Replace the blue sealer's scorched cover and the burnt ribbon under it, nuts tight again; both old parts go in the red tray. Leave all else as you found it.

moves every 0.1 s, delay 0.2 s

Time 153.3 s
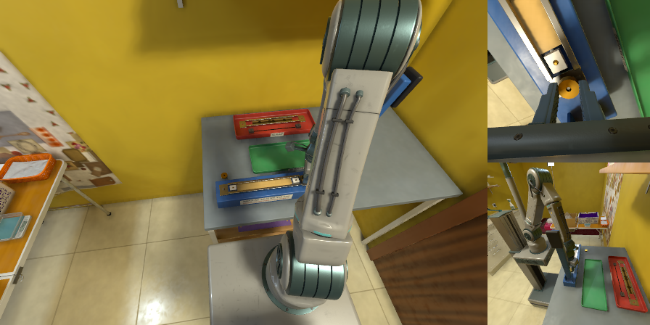C554 R558671354501600500538500593025e537533321 E492554

hold
hold
R499500501500487500511
R499500501500474500500
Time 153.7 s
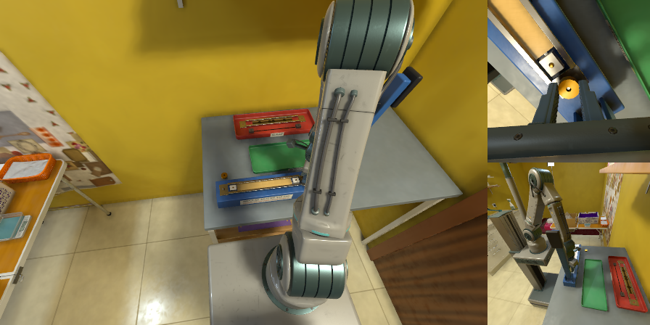C554 R558671354501600500541500591025e537533321 E492554

R499500501500459501500e517498495
R500500500500450501500
R501500499500445500500
R500500499500444500500
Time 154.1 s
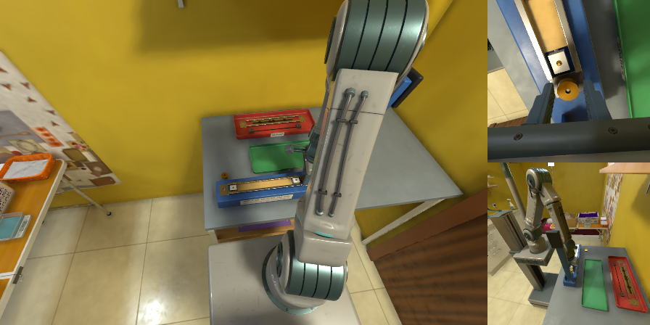C554 R558671355500600500481500598036e542533319 E492554

R499500500500444500500
R500500500500445500500
R500500500500445500500
R500500500500445500500
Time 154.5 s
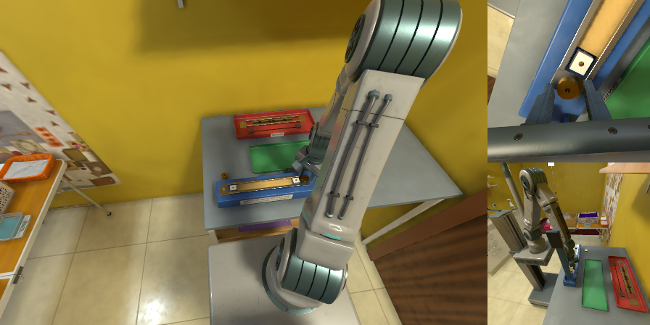C554 R558671354500600500423500564036e548532317 E492554

R501500500500445500500
R500500500500445500500
R500500500500445500500e521503494
R500500500499445500500
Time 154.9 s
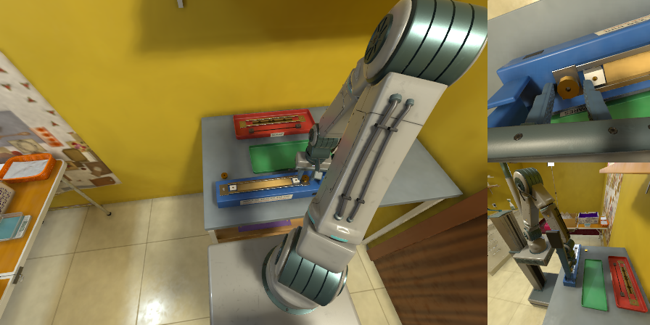C554 R558671354500600500400500491036e555533315 E492554

R501500500500445500500
R500500500500447500500
R500500500500455500500
R500500500500467500475
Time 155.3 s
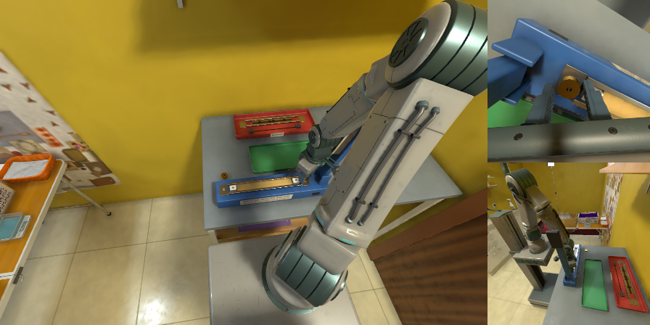C554 R558671354500600500442500418036e563534313 E492554

R500500500500493500500
R500500500500518500500
R500500500500538500500
R500500500500550500500
